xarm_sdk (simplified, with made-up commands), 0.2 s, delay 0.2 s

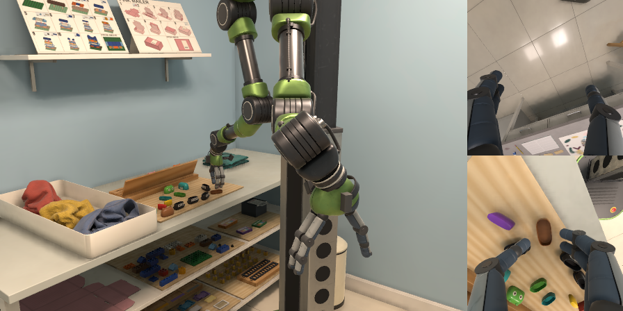R 109 -437 59, 0 0 -100, -6 100 0, 46, tips 0 -33 145, 12 31 147, -12 31 147. L 254 741 270, 0 0 -100, -100 0 0, 126, tips 0 75 145, 12 -74 147, -12 -74 147. Base. Camera 662 1355 632, -33 -92 -23, -94 34 -1
right.set_servo_cartesian([108.6, -436.9, 59.4, -179.8, -0.1, -176.5])
right.set_gripper_position(313)
right.move_thumb(0.0, -32.5, 145.2)
right.move_index(11.5, 30.9, 146.6)
right.move_middle(-11.5, 31.0, 147.0)
left.set_servo_cartesian([253.9, 741.3, 269.6, 179.9, -0.2, -90.0])
left.set_gripper_position(850)
left.move_thumb(0.0, 75.2, 145.4)
left.move_index(11.5, -74.1, 146.5)
left.move_middle(-11.5, -74.1, 146.5)
base.move(0.0, 0.0, 0.0)

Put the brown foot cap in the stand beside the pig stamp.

right.set_servo_cartesian([106.9, -439.1, 30.0, -179.9, -0.1, -176.0])
right.set_gripper_position(200)
right.move_thumb(0.0, -24.4, 145.3)
right.move_index(11.5, 22.3, 146.6)
right.move_middle(-11.5, 20.6, 146.9)
left.set_servo_cartesian([253.1, 740.3, 270.4, 179.9, -0.1, -90.0])
base.move(0.2, 0.2, 0.0)
